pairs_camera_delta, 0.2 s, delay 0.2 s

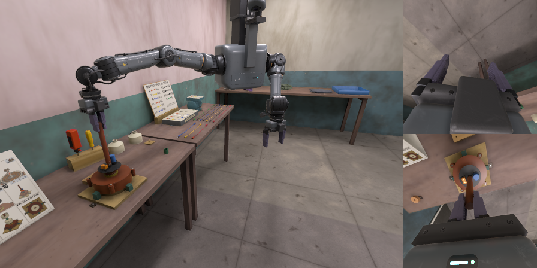R -427 -28 783, 3 93 38, 48 -34 81, 20. L 380 45 984, 3 93 38, -93 16 -34, 94. Base. Camera 1374, -3 -92 -38

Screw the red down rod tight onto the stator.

R: position x=+0 y=+2 z=+1 rotation rx=+1.3 ry=+44.4 rz=+18.2 grip=-20 | L: position x=+0 y=+0 z=+1 | base forward=+0 left=+0 turn_left=+0.0
